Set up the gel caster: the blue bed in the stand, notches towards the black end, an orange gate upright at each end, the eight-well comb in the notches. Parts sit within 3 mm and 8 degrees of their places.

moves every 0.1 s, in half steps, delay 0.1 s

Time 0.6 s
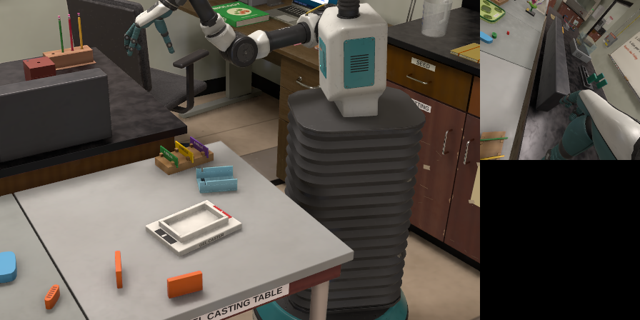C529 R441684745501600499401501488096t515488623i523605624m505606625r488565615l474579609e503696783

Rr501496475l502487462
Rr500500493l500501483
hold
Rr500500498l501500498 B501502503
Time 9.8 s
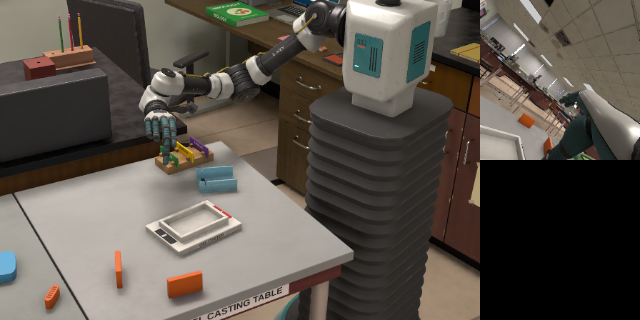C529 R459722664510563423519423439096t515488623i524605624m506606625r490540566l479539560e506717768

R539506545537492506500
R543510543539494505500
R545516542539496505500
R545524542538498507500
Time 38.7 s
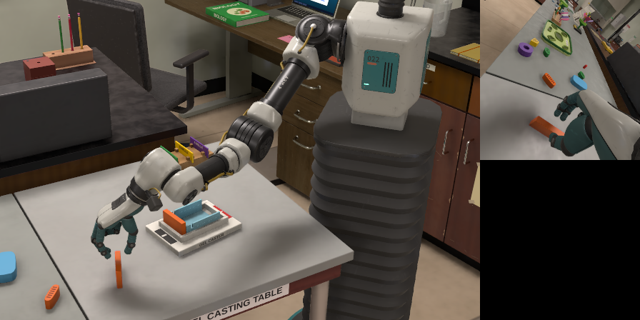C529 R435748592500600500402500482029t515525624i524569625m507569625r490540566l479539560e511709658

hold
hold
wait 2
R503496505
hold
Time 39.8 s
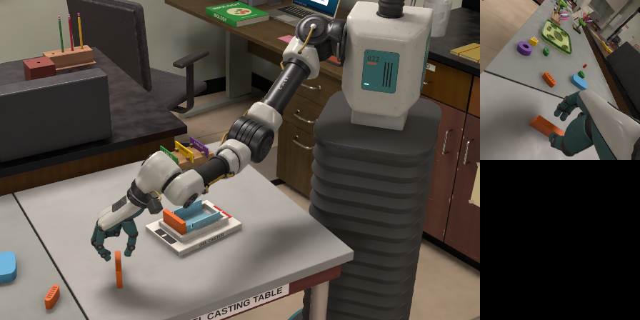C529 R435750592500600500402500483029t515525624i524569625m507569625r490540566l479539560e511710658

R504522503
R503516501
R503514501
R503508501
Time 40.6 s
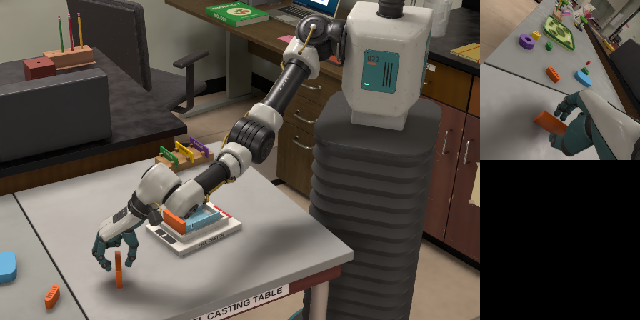C529 R435757593500600500401500483029t515525624i524569625m507569625r490540566l479539560e512710659

Rt500511500i500489500m500489500
hold
Rt500508500i500492500m500492500
Rt501504499i499499500l500500499
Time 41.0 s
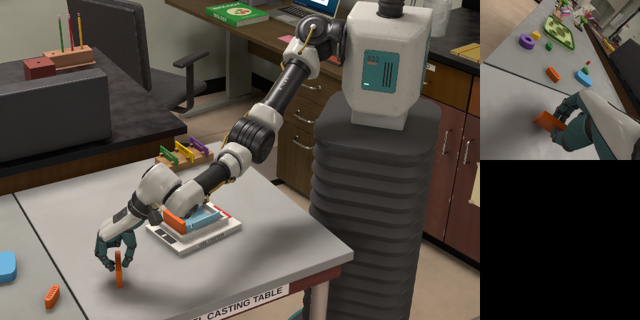C529 R435757592500600500401500483012t515533624i524560625m507560625r490540566l479539560e512710659

Rt501509497i499497499m499497498r500500497l501500498
Rt501514495i499495498m499495497l501500497
Rt501512496i499494498r500500497
Ri499494498m500494498r500500497l501500497
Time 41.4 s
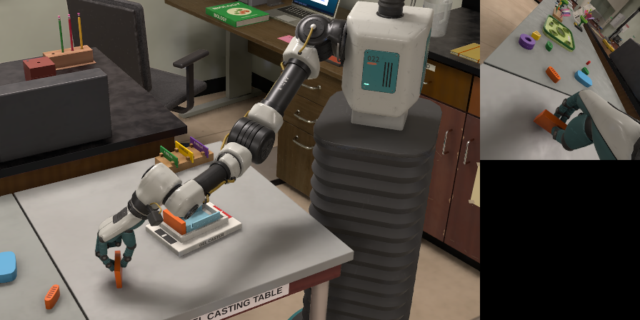C529 R435757592500600500401500483008t515536623i524560625m506559624r490540563l479539557e512710659

Rr500500497
Ri499494498r500500497l501501498
Rr500500497l500500498
R501492502
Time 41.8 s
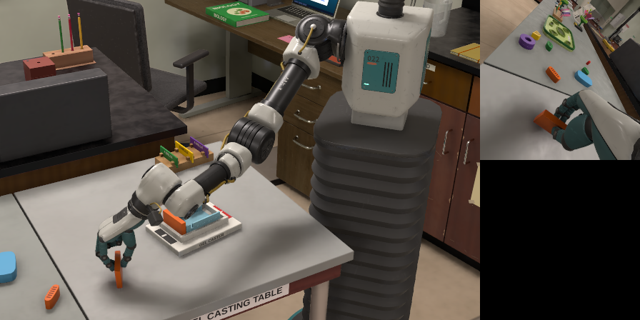C529 R435757592500600500401500483008t515536623i524560625m506559625r490540560l480539555e512710659

R501482502r500501497l500500498
R503466501
R505442502500498500500
R510426502500494500500t500511497r499501499l500501499
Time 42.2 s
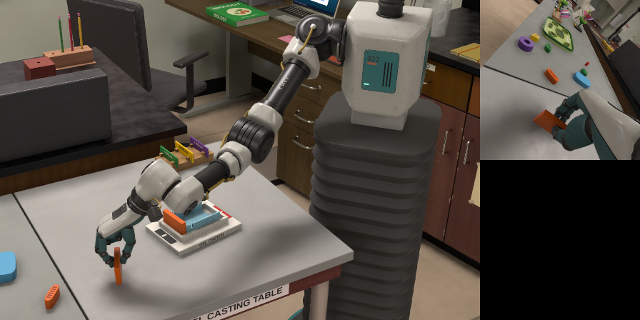C529 R435753592500600500402500483008t515536623i524559625m506559625r491541557l479539552e512710659

R524424499500482500500
R538438496500470500500
R549462495500462500500r500502499l500501499
R551484494499460498500
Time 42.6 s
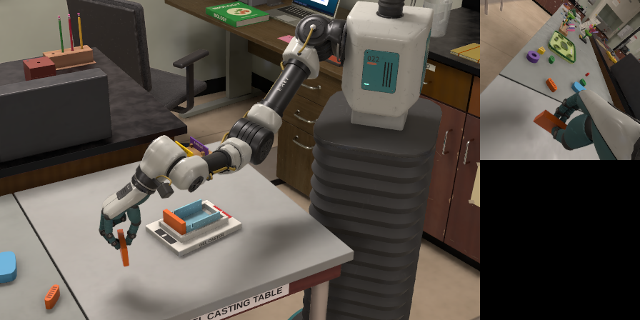C529 R440740591499600500405499469008t515536624i524559625m506559625r490541557l479540552e512712660

R553496493499460498500
R553496493500460500500
R554496492500460500500
R552496491500460500500
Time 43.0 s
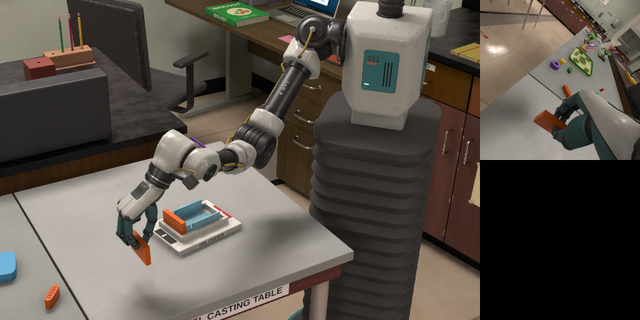C529 R450739590500600500418500443008t515536624i524559625m506559625r490543556l478541551e514718665

R552496491499458498500
R553496493499458498500
R551494494500460500500
R551496494500460500500
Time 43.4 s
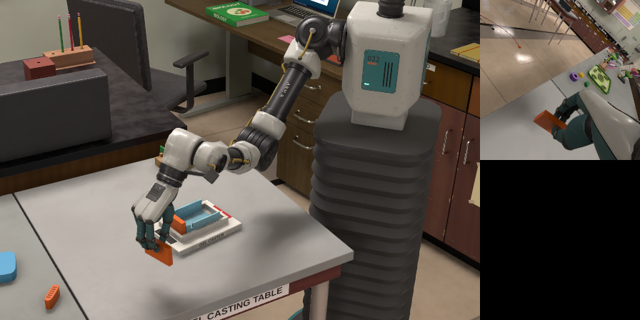C529 R459739588500600500435500424008t515536624i524559625m506559625r490543556l478541551e515721668

R550496492500460500500
R548496493499464498500
R542496494499470498500
R534496496500474500500
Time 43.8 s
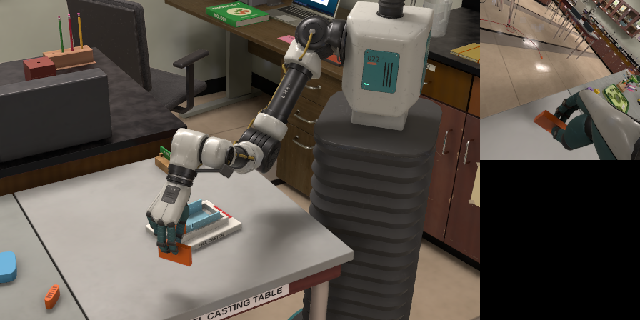C529 R469739585500600500460500409008t515536624i524559625m506559625r490543556l478541551e517723670

R523496497500482500500
R515496499500488500500
R509496500
hold
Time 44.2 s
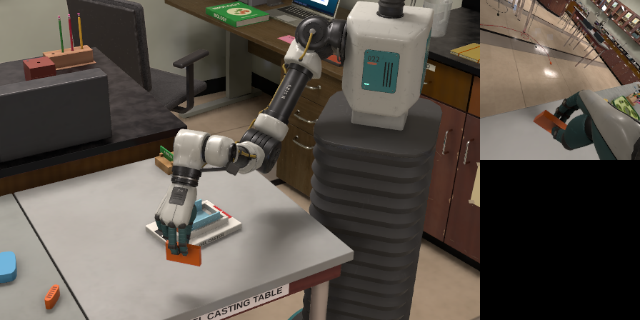C529 R473739585500600500471500404008t515536624i524559625m506559625r490543556l478541551e517724670

hold
hold
B499502497
B497509487
R504494503 B494519473
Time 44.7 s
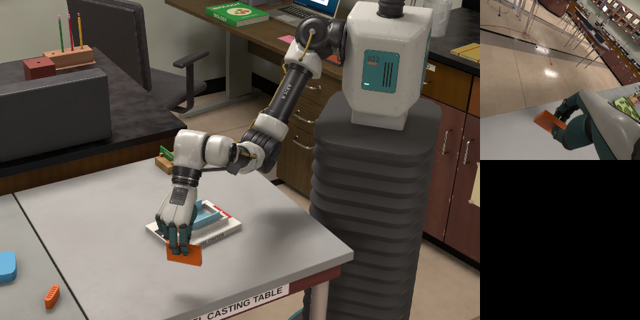C529 R473739585500600500471500404008t515536624i524559625m506559625r490543556l478541551e518724670

B491529459
B489537447
B487544437
B486549430
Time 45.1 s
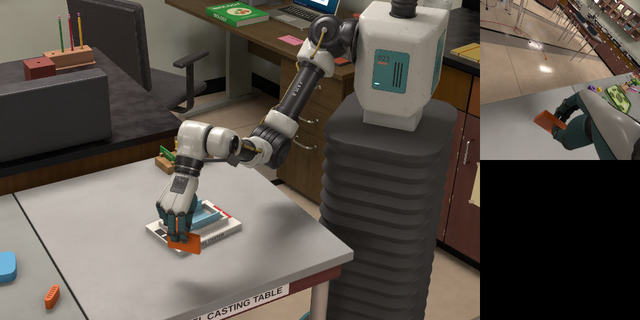C529 R473739599500600500460500408008t515536624i524559625m506559625r490543556l478541551e527724678

B486552426
B486553425
B486551427
B486548431
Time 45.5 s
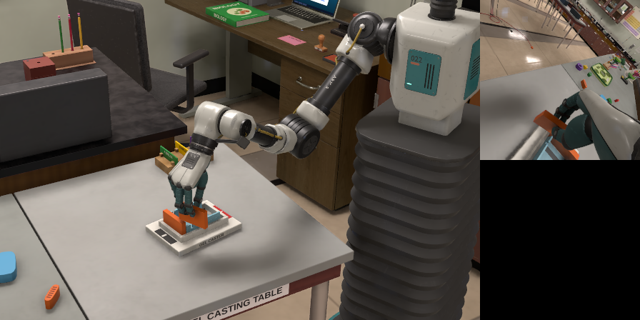C529 R477739626500600500441500419008t515536624i524559625m506559625r490543556l478541551e546724692

B488542439
B490535449
B492526462
B494517476
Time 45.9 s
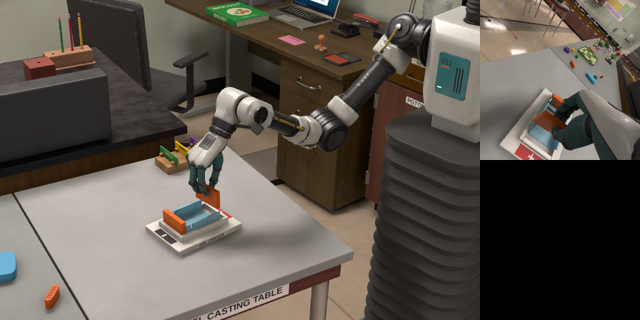C529 R484739647500600500429500430008t515536624i524559625m506559625r490543556l478541551e564723701

hold
hold
hold
hold
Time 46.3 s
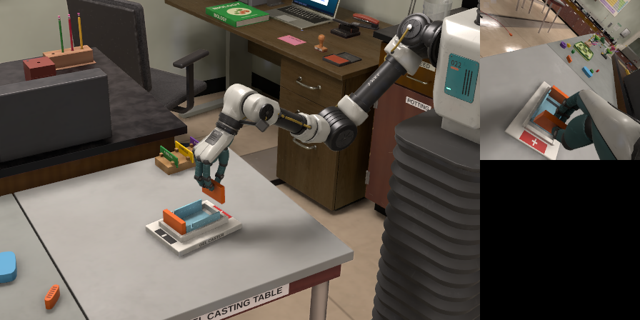C529 R487739653500600500425500434008t515536624i524559625m506559625r490543556l478541551e569723703

hold
hold
R509496500504500503500
R512498501506500508500
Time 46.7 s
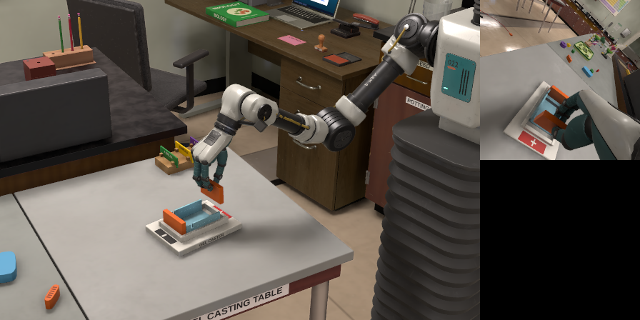C529 R487739653500600500425500434008t515536624i524559625m506559625r490543556l478541551e569724702

R515502499508500511500
R518506495509500513500
R514518497507500510500
R508528498
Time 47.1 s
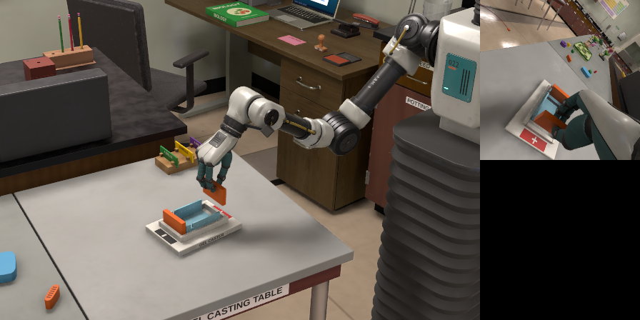C529 R489740653494600505425499434008t515536624i524559625m506559625r490543556l478541551e573726700

R503528501
R503518501
R503506501
hold
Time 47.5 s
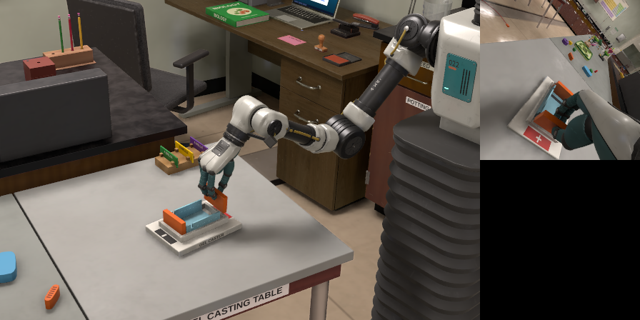C529 R489746653492599507425498434008t515536624i524559625m506559625r490543556l478541551e576728700

hold
R495500494503500501500
R488502490504500503500
R491502491504500503500
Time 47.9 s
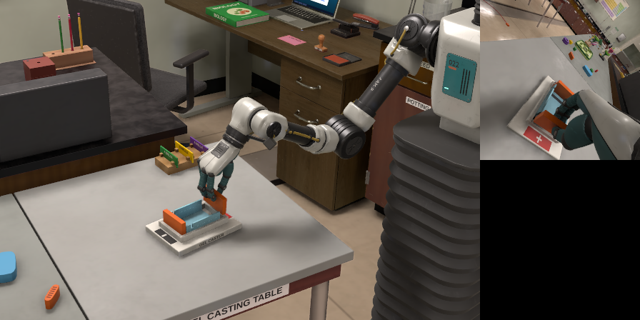C529 R488747653492599508425499434008t515536624i524559625m506559625r490543556l478541551e576728700

R497500495
R502500499501500502500
R504502500
R504504500
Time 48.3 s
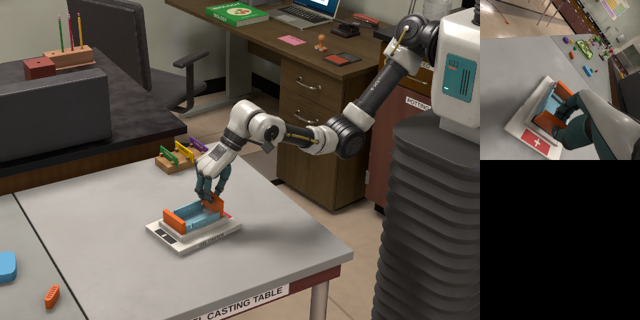C529 R487747652490599509425499434008t515536624i524559625m506559625r490543556l478541551e575727698

R504504498m499493496l500501500
R504502495
R506502495
R505504497497500499500
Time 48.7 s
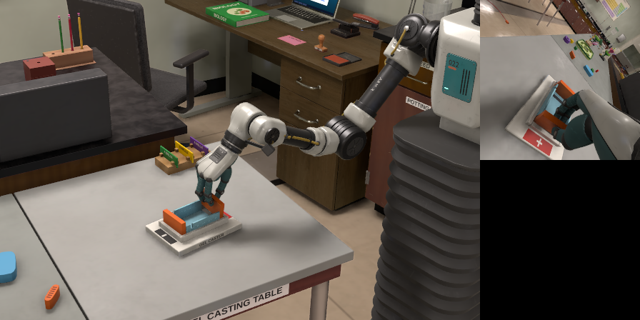C529 R488749651490599509425499434008t515536624i524559625m506559624r490543556l478542551e576728698

R501506502495500496500m500494497
R498508505492500493500
R497508506491500491500
R498508505492500493500
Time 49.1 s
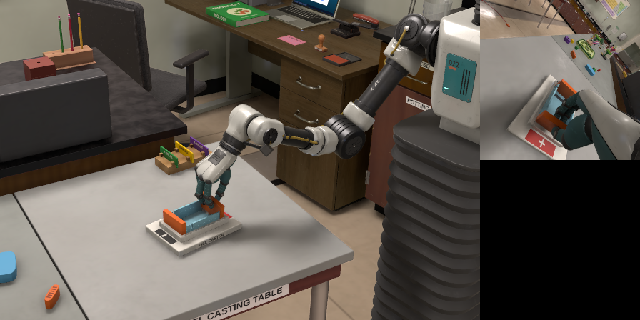C529 R487751652494600505425498434008t514536624i524559625m506559624r490543556l478542551e575728699

R498504505493500495500
hold
R503498501
hold
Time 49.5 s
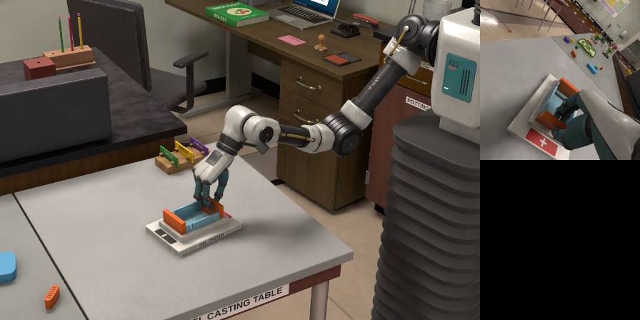C529 R487753652497600501425498434008t514536624i524559625m506559624r490543556l478542551e574727702

hold
Rt500506498i500497499m500497499
R503494501t501500500i500500501m500499500
Rt500498500i500502500m500502500
Rt500496500i500504500m500504500
Rt500491500i500509500m500509500r500499502l500499501
Rt500491500i500508500r500500504l501498505
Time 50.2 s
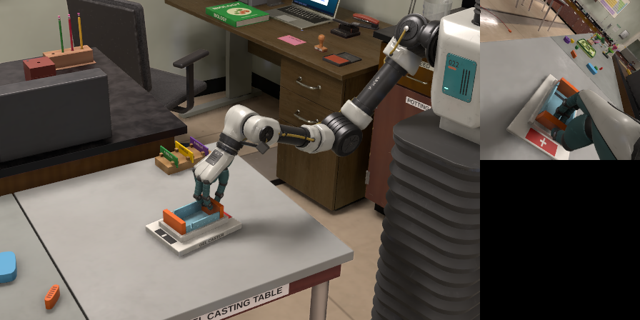C529 R487752653497600501425498434012t515533624i524561625m506561624r490543556l478542551e574728702

Rt500494500i500505500r500499504l500499503
Rm500502501r500498506l501498506
R504488498r500498505
R504476498r500500503
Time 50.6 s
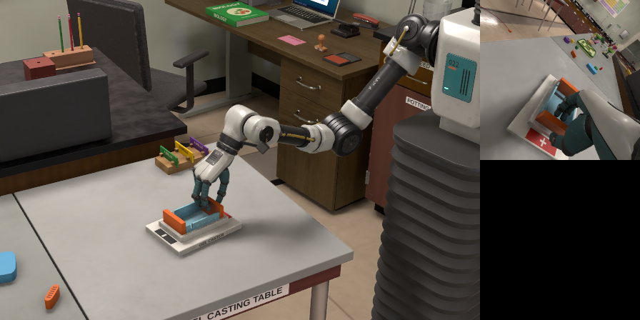C529 R487752653497600501425498434028t515525624i524568625m506568625r490542561l478540555e574728702

R501460502r500500502l500500502
R498444510r500500502
R492440531500502500500
R482452564r500499501
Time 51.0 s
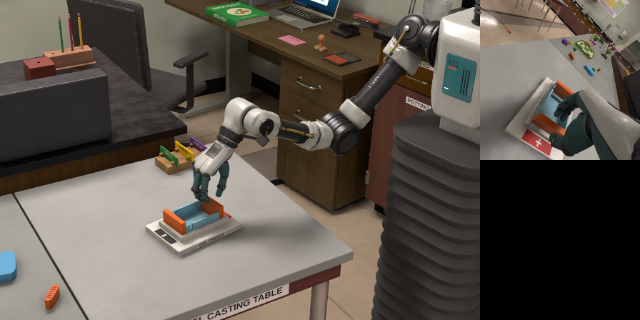C529 R487746653497600501425498434028t515525624i524568625m506569625r490541565l478539559e572726703

R474470593499502498500
R470484606499504498500
R470492606499504498500
R469496604
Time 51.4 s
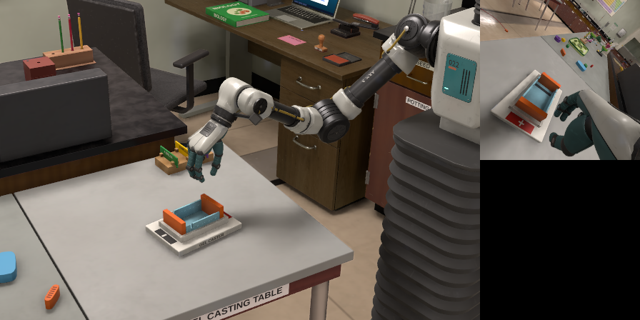C529 R482739669497600501423499436028t515525624i524568625m506569625r490540566l478539559e566723718

R470496602500504500500
R470496602
R469496604499504498500
R468496607
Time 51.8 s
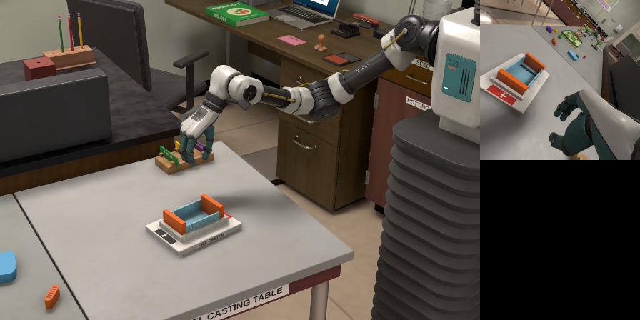C529 R476739690498600501422499438028t515525624i524568625m506569625r490540566l478539559e563716739

R470496606499504498500
R469494604
R471496599500504500500
R473500595
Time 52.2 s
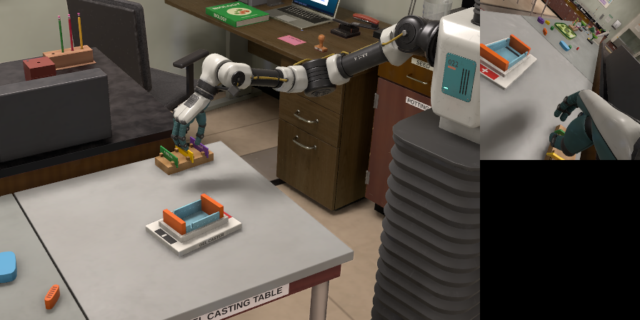C529 R469739712500600500420500439028t515525624i524568625m506569625r490540566l478539559e562705755

R476510580500504500500
R482520561
R491524539
R496522518
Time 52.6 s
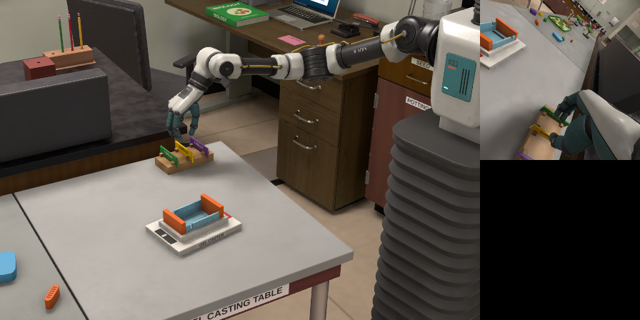C529 R464742729500600500419500441028t515525624i524568625m506569625r490540566l478539559e562699760

R501514506502500499500
hold
R504498498
hold
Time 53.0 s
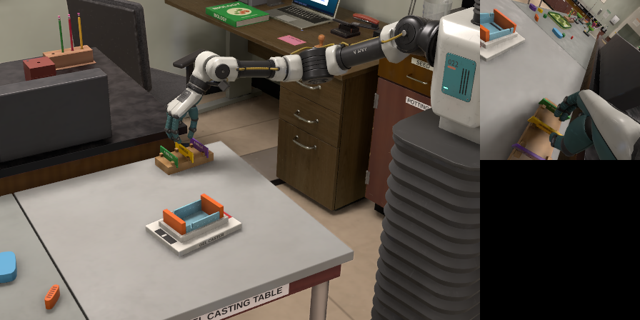C529 R464746732500600500419500441028t515525624i524568625m506569625r490540566l478539559e561700759

hold
R504508500t500503500i500497500m500497500
R504518498t501504500i500499500m500497499
R504526498t500503500i500497500m500497500
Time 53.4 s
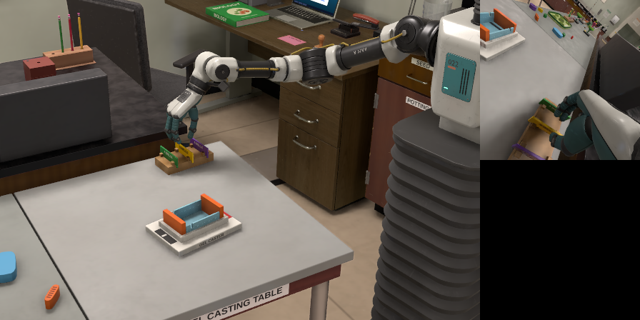C529 R464746732500600500419500441027t515525624i524568625m506568626r490540566l478539559e562700759

R504522498t501504499m500498499
R504520498t500499500i500501500m500501500
R504516500t500504499i500499499m500498499
R502510499t500497500i500501500m500501500
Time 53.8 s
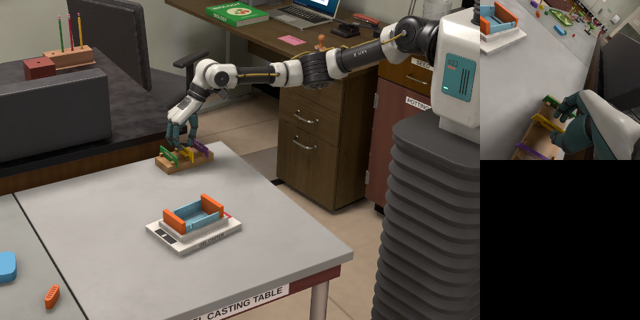C529 R464752731500600500419500441021t515530624i524566625m506565625r490540566l478539559e562703757

R503506501t500502500i500498500m500498500
Rt501506499i499496500m500497499r500500498l501500498
Rt501512498i499494499m500495499r500500497
R504496498t500497501i500501501m500501501r500500501l500500501
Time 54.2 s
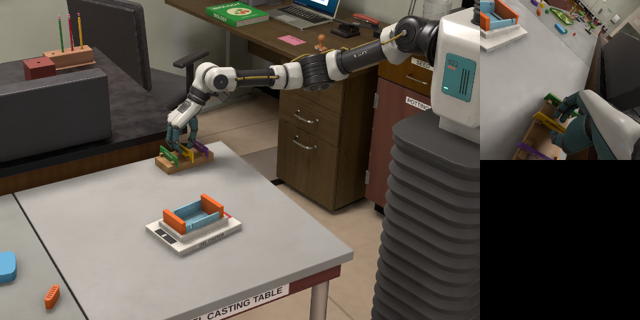C529 R464754732500600500419500441018t515531623i524564625m506564625r490540565l479539559e562704756

Ri501503501l500500502
Rr500500502
hold
hold
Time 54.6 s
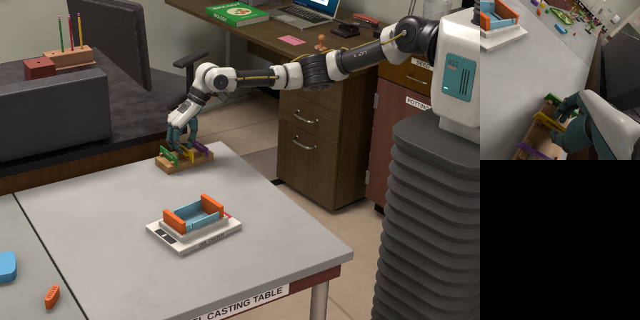C529 R464754731500600500419500441020t515529624i524565626m506565625r490540566l479539559e562704756

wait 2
Rt500506500i500494500m500495500
hold
Ri500494500m500495500
Rt500505500i500494500m500494500
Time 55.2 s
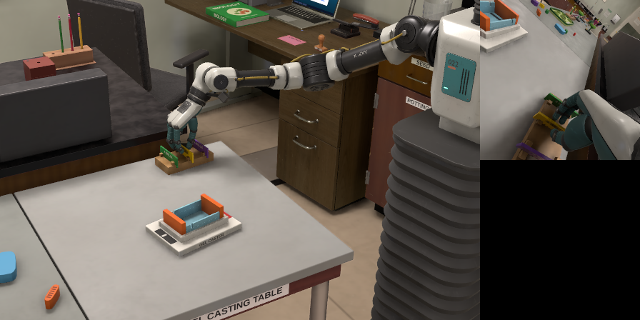C529 R464754731500600500419500441014t515532625i524561626m506562626r490540566l479539560e562704756

Rt500504500i500494500m500495500
Rt500504500i500494500m500494500
Rt500505500i499494500m500494500
Rt500505500
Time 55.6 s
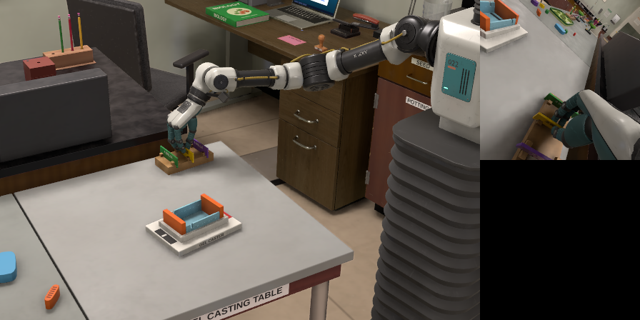C529 R464754731500600500419500441002t515537625i524554626m506555626r490540566l479539560e562704756

Rt500505498i499496498m500498498
Rt501511496i499495497m500497497r500500497l500500498
Rt501515493i498493496m499494495l501500497
Rm499494497r500500497
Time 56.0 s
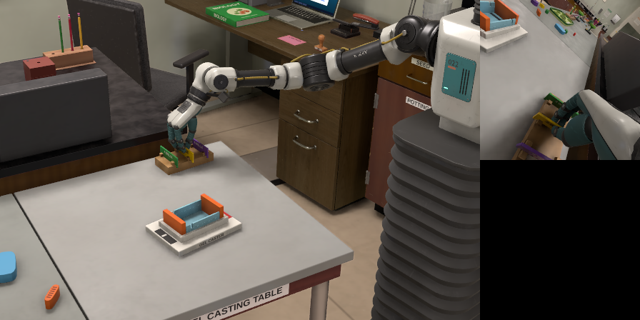C529 R463754731500600500419500441000t515538624i524553626m506554625r490540565l479539559e562704756

Rt501514495i498491497m499493497r500500497l501501497
R504494498r500500497
Rr500500497l500500498
Rm500494497r500500497l500500498
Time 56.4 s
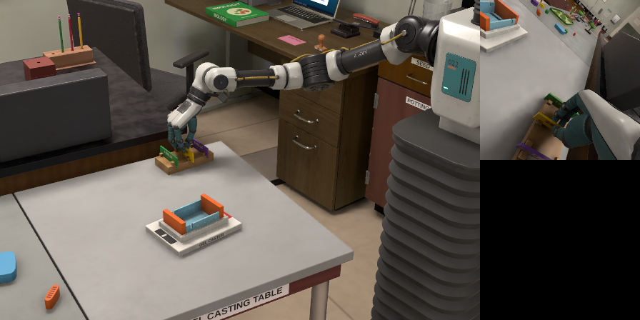C529 R463754731500600500419500441000t515538624i524553626m506553625r490540561l479540555e562704756

hold
R504494500r500501497l500501498
R504482500
R504466500
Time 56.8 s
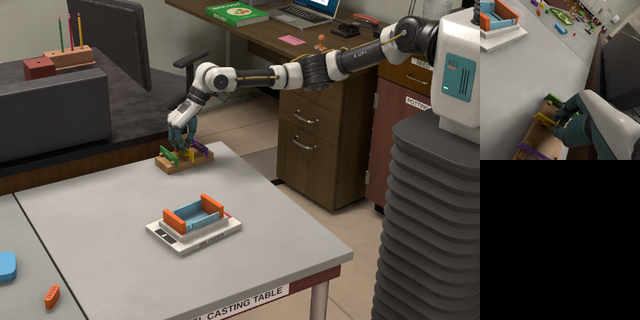C529 R464754731500600500419500441000t515538624i525553626m506553625r491540558l479540553e562704756

R502444499r499501499l500501498
R503432494
R507436458499500503500
R512454419497498504500r500502499
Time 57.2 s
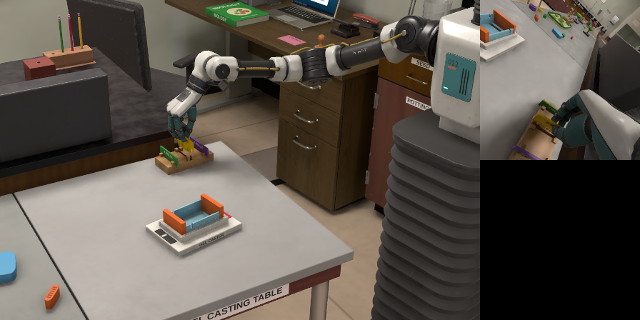C529 R463745731500600500419500441000t515538624i525552626m506553625r490541557l478541551e561700759

R513476392
R511490383496498502500
R510496382496498502500
R511496383497498504500
